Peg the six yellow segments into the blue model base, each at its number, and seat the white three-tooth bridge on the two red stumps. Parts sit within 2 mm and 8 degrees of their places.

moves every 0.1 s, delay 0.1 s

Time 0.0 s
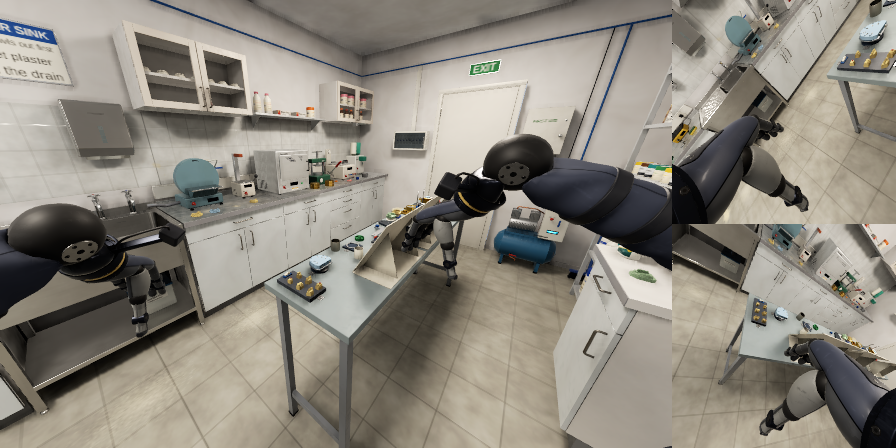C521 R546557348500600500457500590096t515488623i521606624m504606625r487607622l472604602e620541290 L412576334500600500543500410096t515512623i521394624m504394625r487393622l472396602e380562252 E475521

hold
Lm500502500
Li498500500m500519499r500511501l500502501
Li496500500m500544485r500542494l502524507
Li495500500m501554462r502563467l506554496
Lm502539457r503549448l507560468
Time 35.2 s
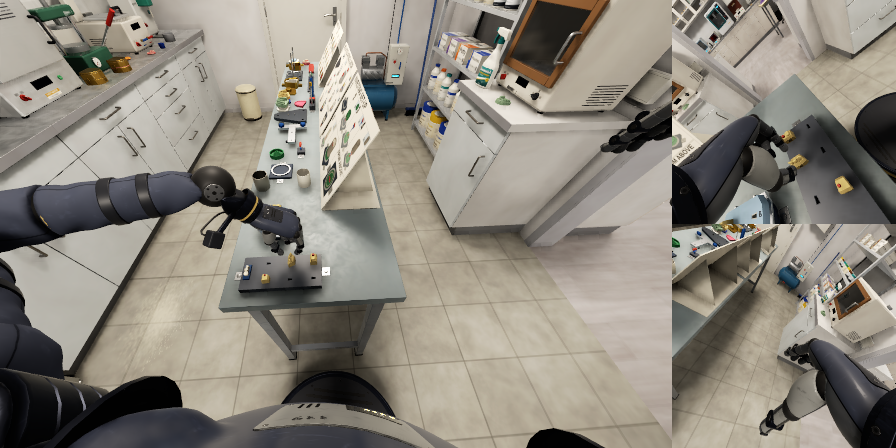C551 R604545310500600500511500599096t515488623i521606624m504606625r487607622l472604602e636529220 L473615324500600500400500495013t515473624i515434626m506457573r490460566l478461559e379555290 E506550

hold
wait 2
L500503500
L500507500
L500511500
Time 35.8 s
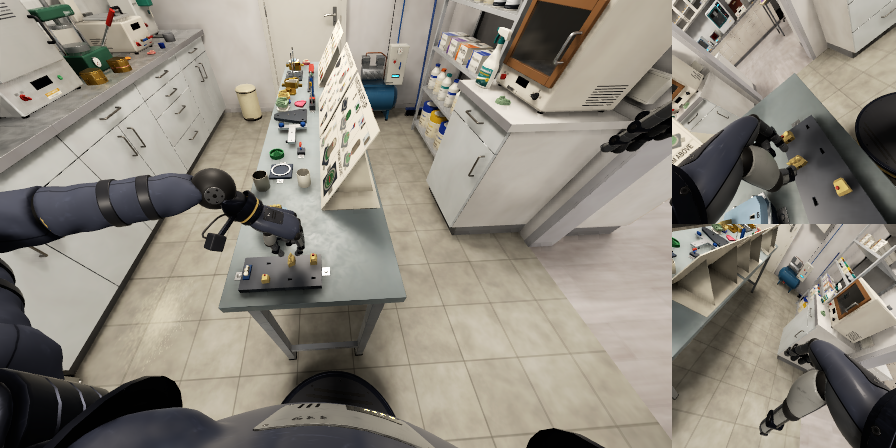C551 R604545310500600500511500599096t515488623i521606624m504606625r487607622l472604602e636529220 L473616323500600500400500494013t515473624i515434626m507457574r490460566l478461559e379555290 E506550

L501513500e501501502
L501513500
L500511500t500496500i500506500
L499507500t500495500i501507500
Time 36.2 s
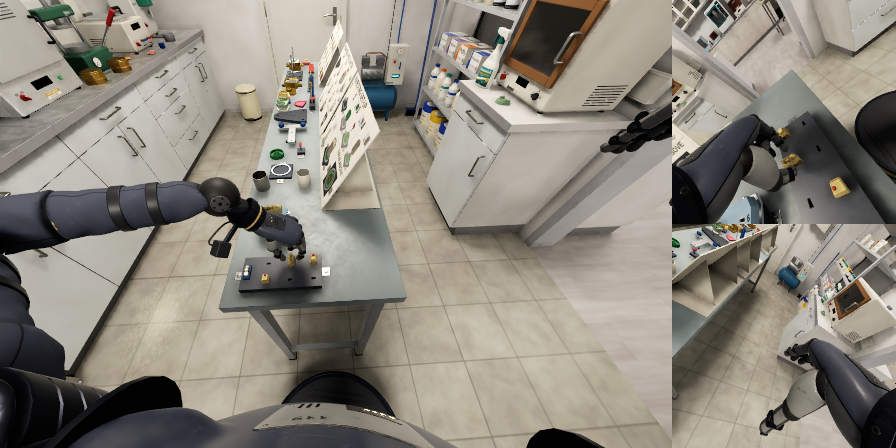C551 R604545310500600500511500599096t515488623i521606624m504606625r487607622l472604602e636529220 L473621324500600500400500494013t515473624i515434626m507457574r490460566l478461559e380556290 E506550

L499504500t500495500i501508499
L500502500t500495500i501506500
L500502500t500497499i500506498
Lt501492498i501510497m500500497r500500498l501500498
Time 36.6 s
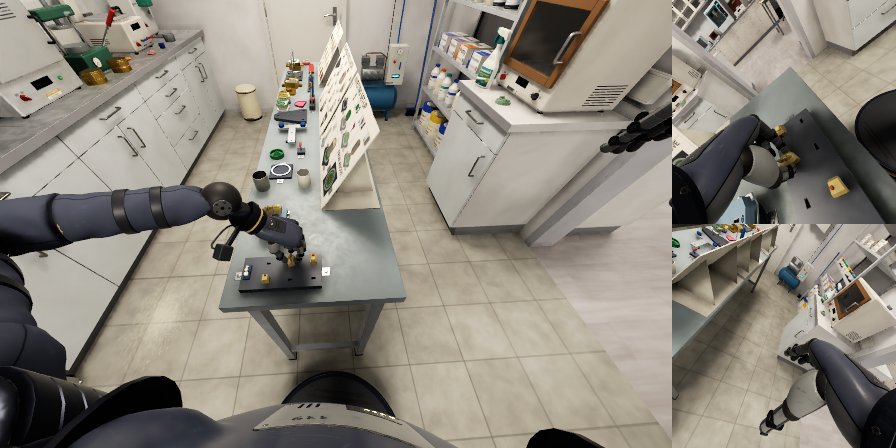C551 R604545310500600500511500599096t515488623i521606624m504606625r487607622l472604602e636529220 L473623324500600500400500494006t515469625i516439626m507457574r490460566l478461559e380557291 E506550

Lt501488496i502513495r500500497
Li502512496m500500497r500500497l501500497
L500499500m500500497r500500497
L500493500m500500497r500500497l501500498
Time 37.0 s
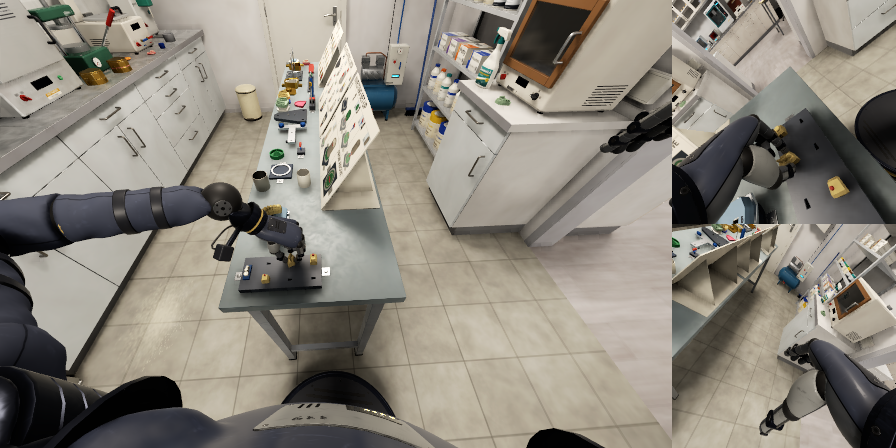C551 R604545310500600500511500599096t515488623i521606624m504606625r487607622l472604602e636529220 L473624324500600500400500494005t515469624i516441626m507456571r490460563l479461556e380557291 E506550

L500486500m500500497r500500497l500500498
L499478500
L497474503500498500500m500500497r500499497l500500498
L486473517500490500500
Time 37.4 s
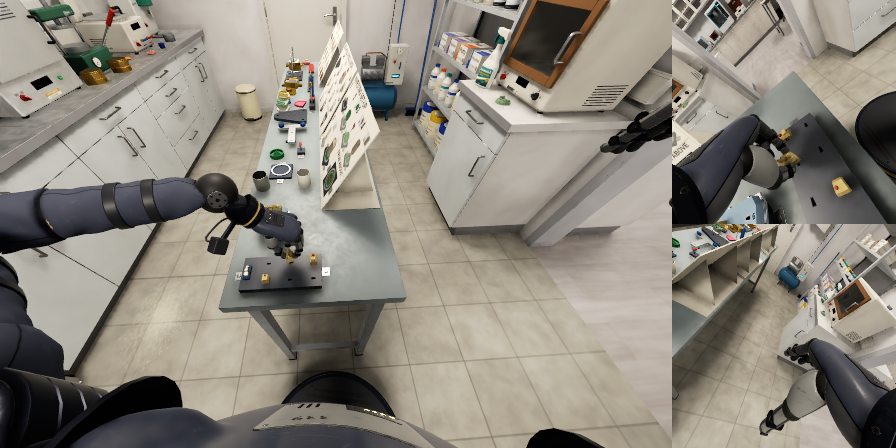C551 R604545310500600500511500599096t515488623i521606624m504606625r487607622l472604602e636529220 L473617324500600500400500494005t515469624i516441626m507456568r490460559l479461554e379555290 E506550

L474476532500482500500m500500497r500499498l500499498
L464484544500475499500
Re500500499 L461493548500472500500m500499497r499499499e493494488
L466500542500475500500e496496494
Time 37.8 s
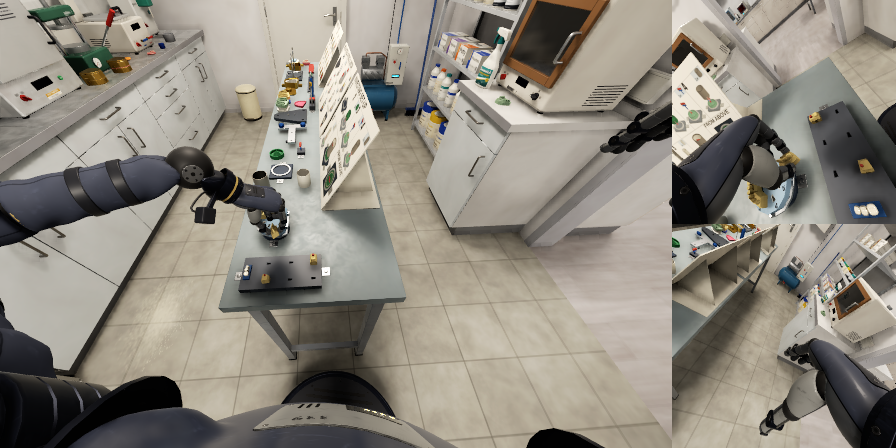C551 R604545310500600500511500599096t515488623i521606624m504606625r487607622l472604602e636529220 L461608338500600500406500466006t515469624i516441626m507456564r490459557l478460552e375552285 E506550

L475503531500481500500t502489497r500499499l500499499e498498496
L485504518500489501500
L493502509501495501500
hold
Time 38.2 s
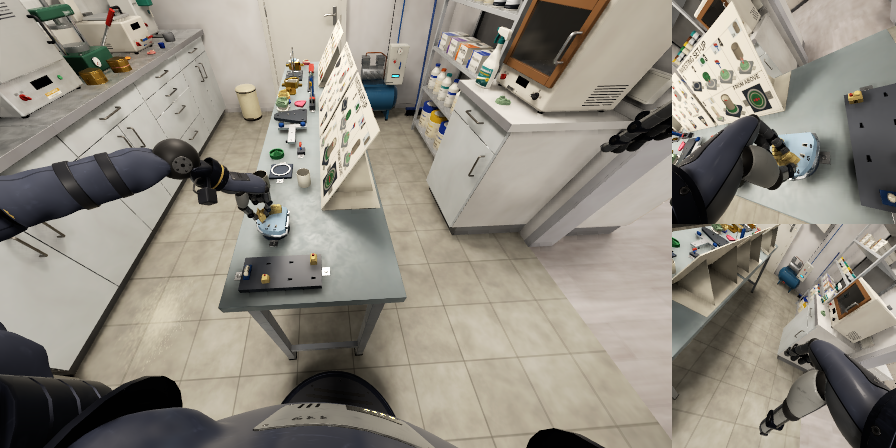C551 R604545310500600500511500599096t515488623i521606624m504606625r487607622l472604602e636529220 L451609350500600500417500444006t515469624i516441626m507455563r490458556l478459551e374551283 E506550

hold
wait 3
L500501501
L500502502
L500504502
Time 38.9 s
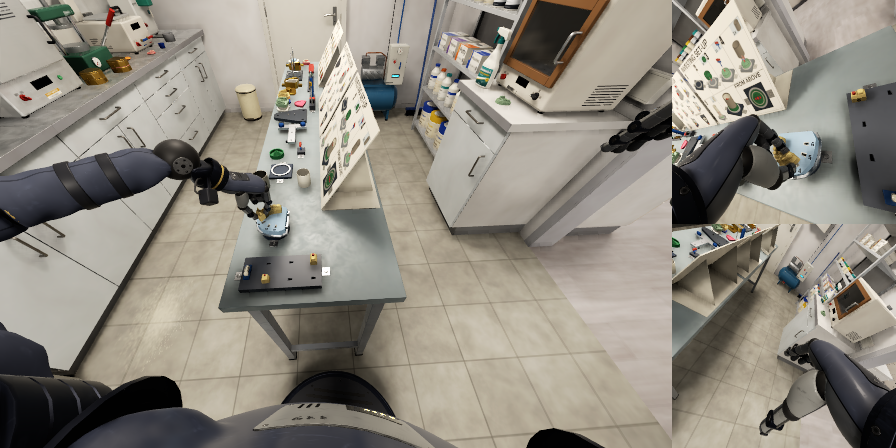C551 R604545310500600500511500599096t515488623i521606624m504606625r487607622l472604602e636529220 L451609351500600500417500444006t516469624i516441626m507455563r490458556l478459551e374551283 E506550

L501506502
L501507501
L500507500500501500500
L499506500
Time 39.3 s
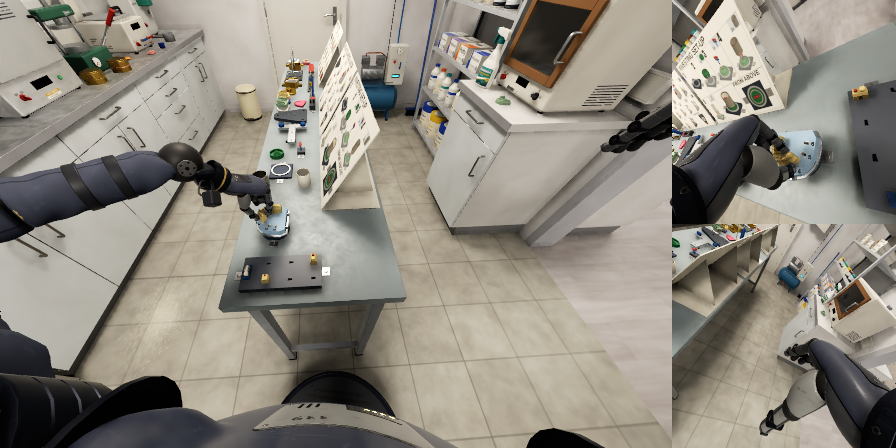C551 R604545310500600500511500599096t515488623i521606624m504606625r487607622l472604602e636529220 L452612351500600500417500444006t516469624i516441626m507455563r490458556l478459551e375552284 E506550

L500505500
L500505500
L500505500
L500505500
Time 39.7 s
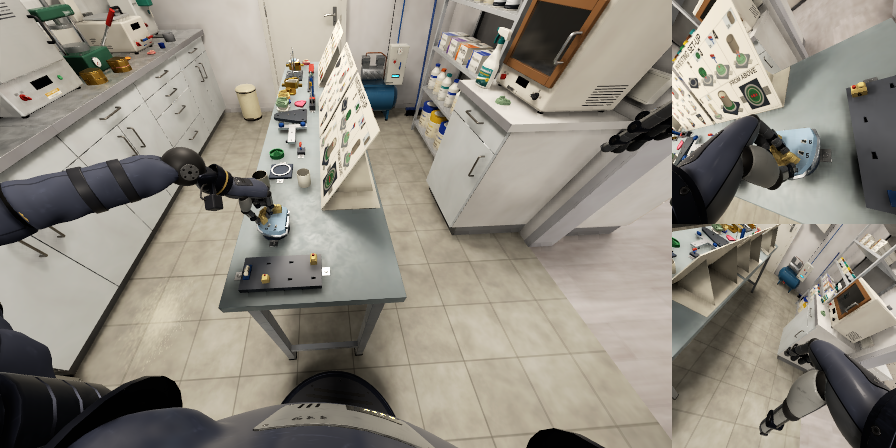C551 R604545310500600500511500599096t515488623i521606624m504606625r487607622l472604602e636529220 L451614351500600500417500445006t516469624i516441626m507455563r490458556l478459551e375553284 E506550

L500504500
hold
hold
hold
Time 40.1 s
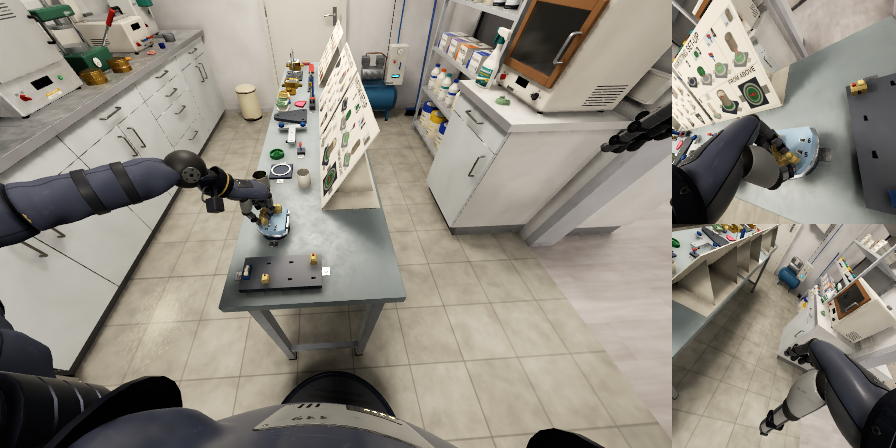C551 R604545310500600500511500599096t515488623i521606624m504606625r487607622l472604602e636529220 L451615352500600500417500444007t515469624i516441626m507455563r490458556l478459551e375553284 E506550

L500501500t500494498i501506498
L500500500t500499500i500499500
L500499500t500501500i500498500
L500496500t500503500i500497500
L500492500t500504500i499497500
L500487499t500504500i499495500m500500502r500501502l500501501
L500485495500501500500t500501500m500503504r500503503l501503503
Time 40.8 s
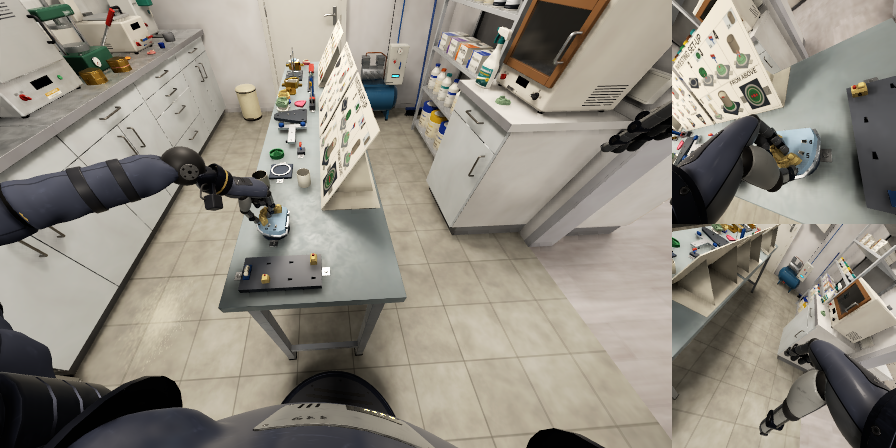C551 R604545310500600500511500599096t515488623i521606624m504606625r487607622l472604602e636529220 L451613351500600500417500444012t515473624i515437626m507455563r490458556l478459551e375553284 E506550

L502485488500504500500t500499500m500500505r500501506l501502505
L506486470500511500500m500500504r500501504
L509488452500519500500m499498505r500500503l500500502
L510499440499523500500m499500506r500500502l500500502
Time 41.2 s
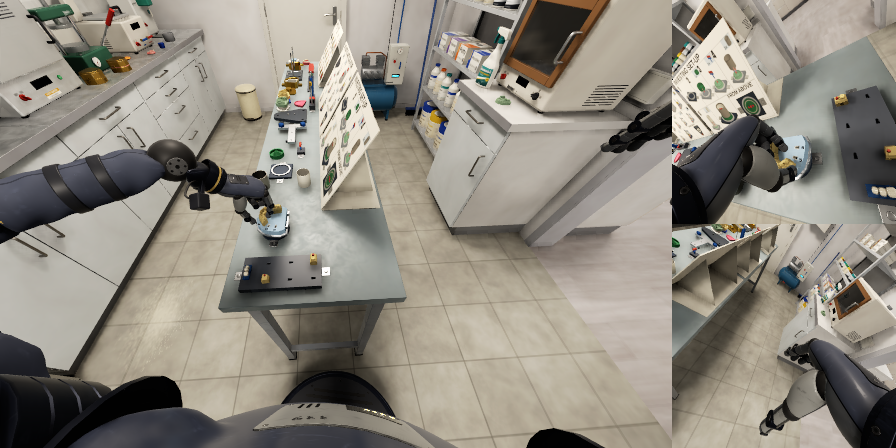C551 R604545309500600500511500599096t515488623i521606624m504606625r487607622l472604602e636529220 L453607342500600501411500454013t515473624i515433626m507456568r490460562l479461556e373551281 E506550

L511510437499524500500r500500502e490502480
L510518444499521500500m500501503r500500502e493502485
L509521455499518500500r500500502l501500502
L506518469499512499500r500500502
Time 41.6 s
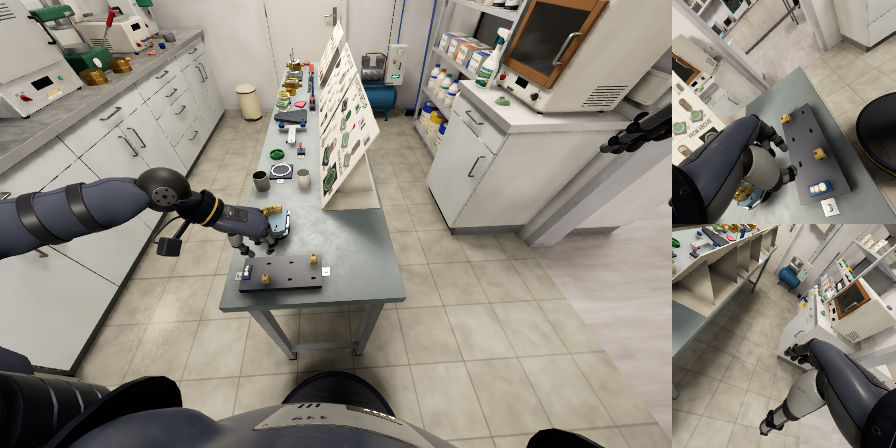C551 R604545310500600500511500599096t515488623i521606624m504606625r487607622l472604602e636529220 L458613316499600501401500488013t515473624i515433626m506457574r490460565l479461558e369553272 E506550

L504511481499507499500
L501506491500504500500l500500501
L500502497
hold
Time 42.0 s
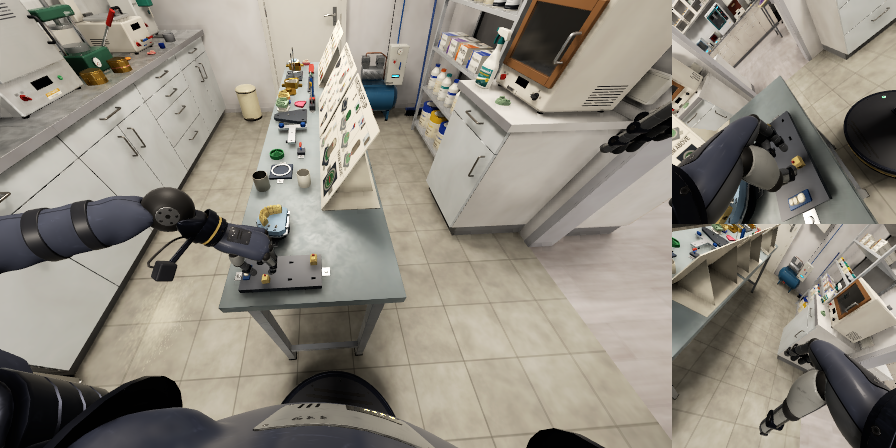C551 R604545310500600500511500599096t515488623i521606624m504606625r487607622l472604602e636529220 L458616311500600501400500495013t515473624i515433626m506457574r490460566l479461560e368554271 E506550

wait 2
L500504500
L501508500
L501511500
L500512500
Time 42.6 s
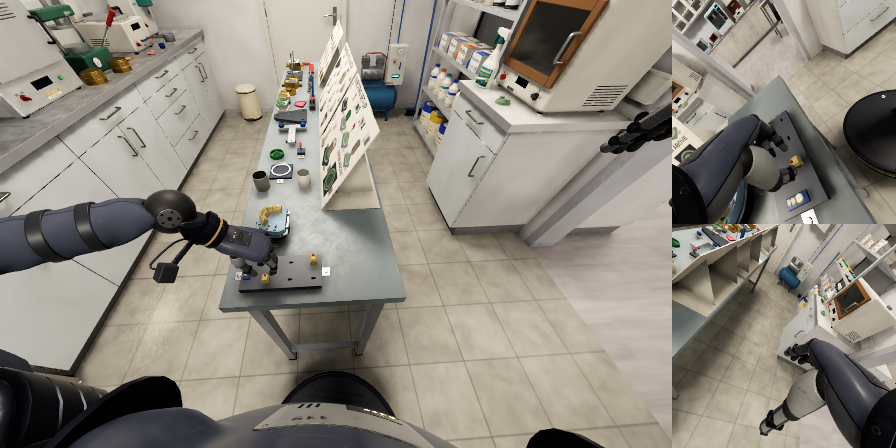C551 R604545310500600500511500599096t515488623i521606624m504606625r487607622l472604602e636529220 L459617311500600500400500495013t515473624i515433626m506457574r490460566l479461560e369554271 E506550

L500513500
L500511499t500496500i501506500
L500508499t500495500i501507500
L500505500t500495500i501507500
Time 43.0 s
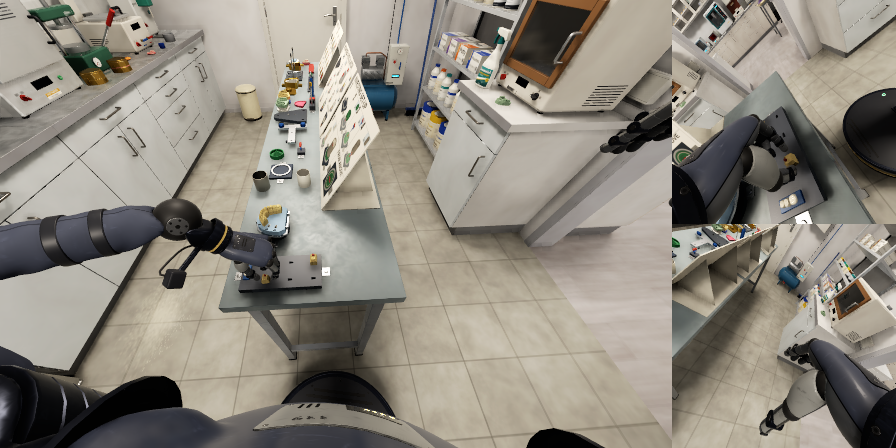C551 R604545310500600500511500599096t515488623i521606624m504606625r487607622l472604602e636529220 L459622311500600500400500495011t515472624i515434626m506457574r490460566l479461560e369556272 E506550

Lt500496500i501507500
L500501500t500497499i500505498
Lt500493498i501508497m500500498r500500498l500499498
Lt501488496i502512495m500500497r500500497l501500497
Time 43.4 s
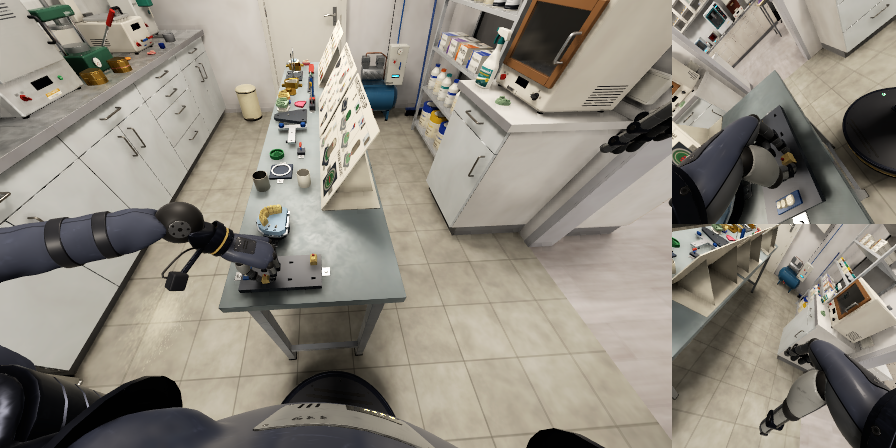C551 R604545310500600500511500599096t515488623i521606624m504606625r487607622l472604602e636529220 L459624311500600500400500495006t515469625i516440626m506457574r490460566l479461560e369556272 E506550

Lm500500497l501500497
L500498500t501487496i502512496m500500497r500500497l501500497
L500492500m500500497r500500497
L500485500t501488497m500500497r500500497l500500498
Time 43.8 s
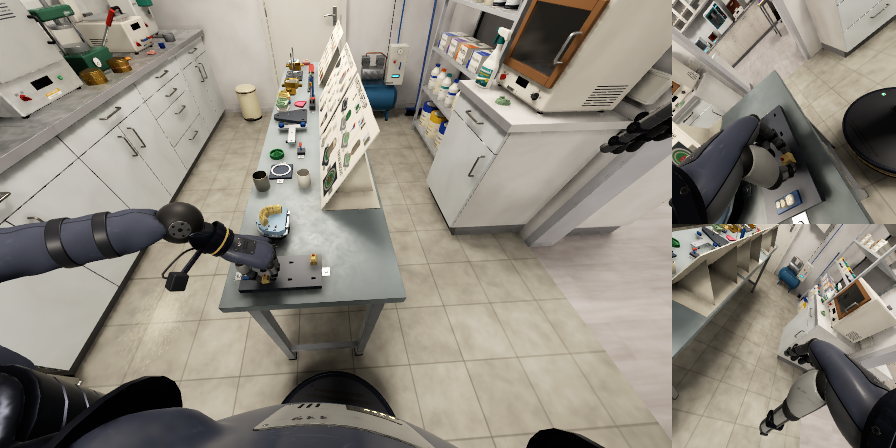C551 R604545310500600500511500599096t515488623i521606624m504606625r487607622l472604602e636529220 L459624311500600500400500495005t515468624i516441626m506456571r491460563l479461556e369556272 E506550

L500479500m500500497r500500497l500500498
L500475502499498500500
L499473513499488500500m500500497r499499497l500499498
L498474525500476500500
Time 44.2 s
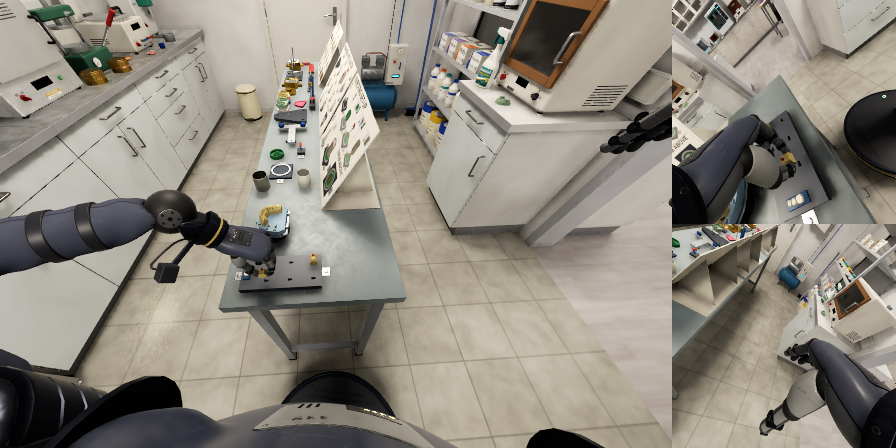C551 R604545310500600500511500599096t515488623i521606624m504606625r487607622l472604602e636529220 L459614312500600500400500492005t515468624i516441626m506456567r491460559l479461553e368554271 E506550

L496480538500464500500m500500497
L495486546500456500500m500499498r500499499l500499499e504494511
L495494549500453500500e508495518
L496500547501455500500e512496525
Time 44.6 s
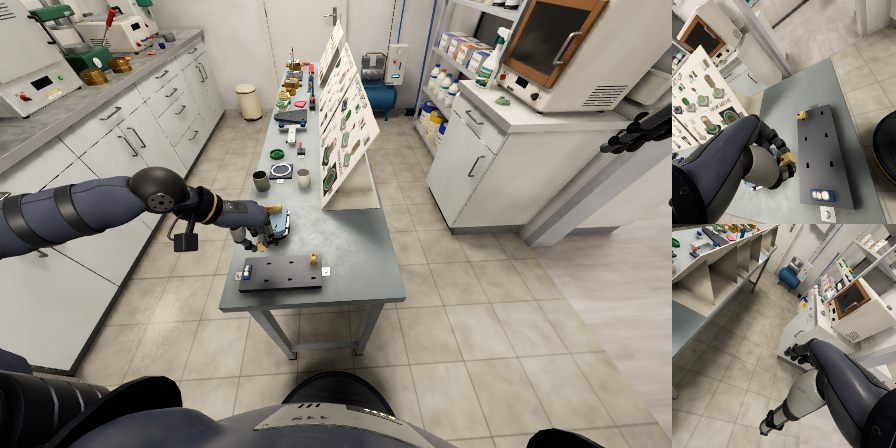C551 R604545310500600500511500599096t515488623i521606624m504606625r487607622l472604602e636529220 L457607326500600499415500448005t515468624i516441626m506456564r490459557l479459552e369552272 E506550

L497504541501460500500m500499499r500498499l500499499
L498506534501467500500
L498507524501477501500
L498506515501485501500
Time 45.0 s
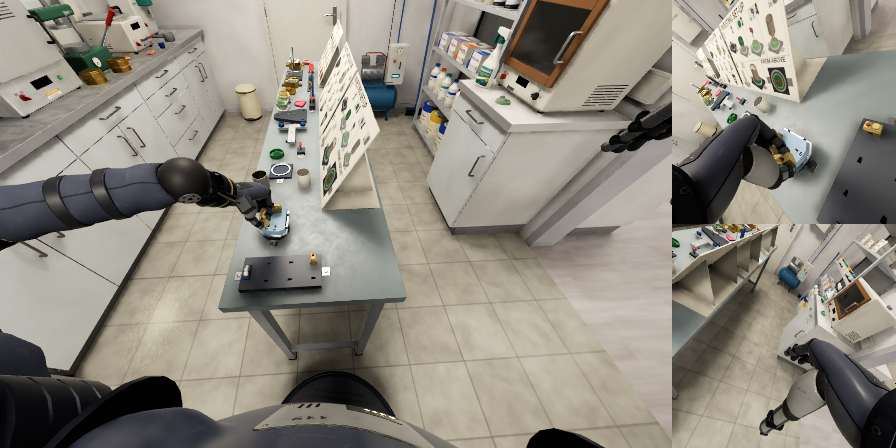C551 R604545310500600500511500599096t515488623i521606624m504606625r487607622l472604602e636529220 L456607343501600500458500409006t515468624i516441626m506455563r490457556l478458551e374551283 E506550

L499504507500492500500
L500502502500497500500
hold
L500501500
